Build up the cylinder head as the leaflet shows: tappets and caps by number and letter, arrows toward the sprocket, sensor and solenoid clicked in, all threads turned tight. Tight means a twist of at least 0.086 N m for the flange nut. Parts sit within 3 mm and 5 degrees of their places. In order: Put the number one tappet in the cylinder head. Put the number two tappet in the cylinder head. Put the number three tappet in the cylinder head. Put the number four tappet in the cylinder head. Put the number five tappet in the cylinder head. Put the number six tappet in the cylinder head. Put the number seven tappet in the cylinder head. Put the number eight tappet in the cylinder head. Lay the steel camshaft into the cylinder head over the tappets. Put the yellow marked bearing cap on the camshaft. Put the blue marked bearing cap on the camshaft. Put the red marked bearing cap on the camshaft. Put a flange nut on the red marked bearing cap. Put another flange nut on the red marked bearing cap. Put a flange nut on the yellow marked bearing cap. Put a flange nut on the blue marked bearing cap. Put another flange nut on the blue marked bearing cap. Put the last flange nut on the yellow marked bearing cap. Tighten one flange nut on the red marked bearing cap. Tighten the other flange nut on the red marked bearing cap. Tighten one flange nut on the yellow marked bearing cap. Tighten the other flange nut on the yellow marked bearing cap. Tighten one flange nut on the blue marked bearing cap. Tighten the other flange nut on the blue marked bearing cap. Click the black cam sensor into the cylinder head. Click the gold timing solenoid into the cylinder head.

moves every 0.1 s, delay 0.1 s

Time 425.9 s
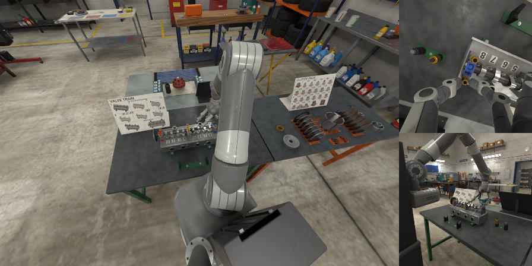C554 R528687417500600500419500441013t500481676i530624657m500517678r470625657e530547347 E474555

R500501499500491500500t500499500m500495500
R499500500500522500500t500503499m500497498r500500501
R500500501500547500500t500507498i500498502m500494497r500496503e480499501
R500500501500556500500t500510496i500493506m500490495r500493506
R499500500500557500500t500509497i500491507r500493506
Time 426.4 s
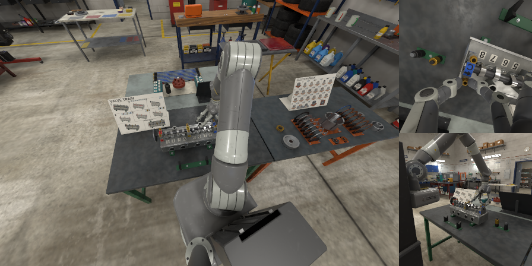C554 R528687417500600500406500465010t500482676i530623658m500514678r470622659e530548347 E474555

R500499500500557500500i500491507m500489496r500492506
R500499501500557500500i500492506r500492506
R500499501500557500500i500492505r500492506
R500499500500557500500i500492505r500492505
R500500500500557500500i500492505r500492505e475504500
